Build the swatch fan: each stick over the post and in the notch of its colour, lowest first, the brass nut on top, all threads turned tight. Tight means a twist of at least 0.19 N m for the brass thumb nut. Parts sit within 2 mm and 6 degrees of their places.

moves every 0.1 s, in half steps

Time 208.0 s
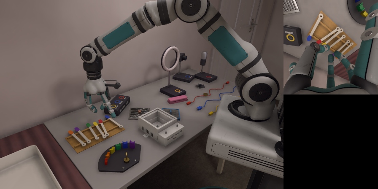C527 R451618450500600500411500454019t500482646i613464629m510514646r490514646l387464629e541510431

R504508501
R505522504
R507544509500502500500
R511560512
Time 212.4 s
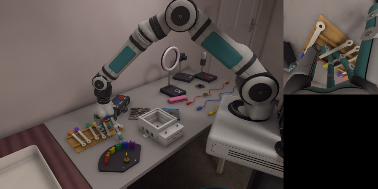C527 R457648454496600506410499456012t500486647i613464629m508512646r492511647l387464629e534518434

Rt500506497i498500502m497496497r503496497l502500502
Rt500511493i494502505m494492494r506492494l506502505
Rt500515491m493489492r507488492
Ri494502505r507489493l506502505
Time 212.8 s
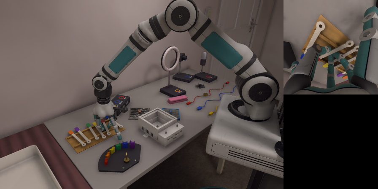C527 R457648454496600506410499456008t500488645i607465634m507510645r493510645l393465634e534518434

R502496501t500513492i494502505m494490494l506502505
R502488501i494502505l506502505
R502476501i494502504r506490493l506502504
R505456498500494500500i494502504l506502504
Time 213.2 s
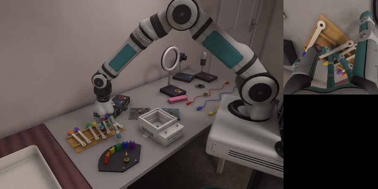C527 R457644454496600506410499456008t500488645i601467639m507510645r494510645l399467639e535517434

R505440491498484499500i494502504l506502504
R508444477496476501500i493502504l507502504
R513462464496468501500
R515476457496464501500
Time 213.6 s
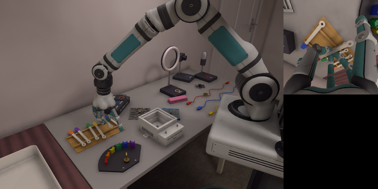C527 R459634448495600503421498438008t500488645i594470643m507510645r494510645l406470643e541510431

R515486450497464501500i497501501r505489493l503501501
R517492451500466500500i497501501l503501501
R515494450500466500500
R515496450500464500500i498501501m495491494l502501501
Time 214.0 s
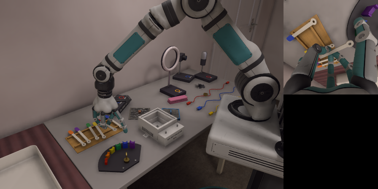C527 R462633437494600501440498420008t500488645i590471644m506510645r493510645l410471644e544507427

R518496449500464500500
R518494449500466500500
R518496449500466500500
R515496450502464501500
